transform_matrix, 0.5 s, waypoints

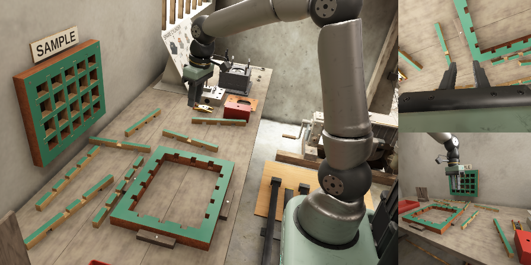R 467 -231 224, 7 0 -100, 27 96 2, 30. Camera 253 676 690, 17 -83 -53, -97 -25 7
matrix: -0.960 0.273 0.068 0.467 0.273 0.962 -0.003 -0.231 -0.066 0.016 -0.998 0.224; gripper: 0.030

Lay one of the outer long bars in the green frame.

matrix: -0.631 0.753 0.188 0.599 0.766 0.643 -0.006 -0.131 -0.126 0.140 -0.982 0.169
